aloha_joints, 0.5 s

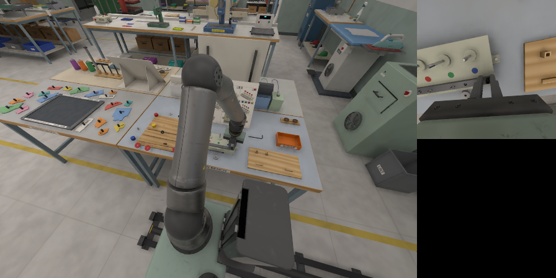R joints 84 37 -22 114 25 33 -28, -56 -458 57, 0 -1 -100, -100 9 0, 16. Torso joints 509. Base. Camera -48 74 736, 16 -62 -77, -97 -25 0
[1.463, 0.642, -0.389, 1.997, 0.437, 0.571, -0.487, 0.14, 0.509, 0.000, 0.000, 0.000]

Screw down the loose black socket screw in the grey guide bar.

[1.690, 0.604, -0.113, 2.006, 0.130, 0.534, -1.339, 0.13, 0.509, 0.000, 0.000, 0.000]
